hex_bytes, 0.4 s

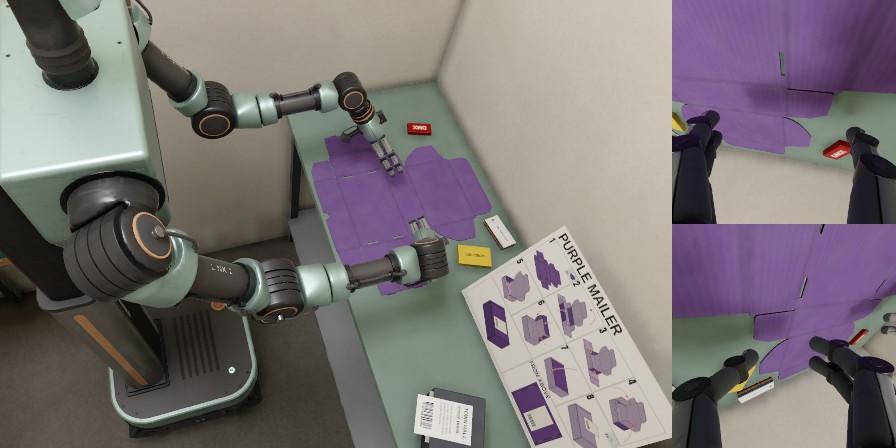R 325 1064 584, 23 77 60, -48 -44 76, 52, tips 0 -36 145, 12 34 146, -12 34 146. L 241 1067 852, 54 84 -4, -20 17 96, 126, tips 0 75 145, 12 -74 147, -12 -74 147. Base. Camera 1136, 8 86 50, 100 -10 0

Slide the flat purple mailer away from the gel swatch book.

89573C93981177C7CE94980080080080080080080080080088483495D80F806818000800800800800800800800800800800800800
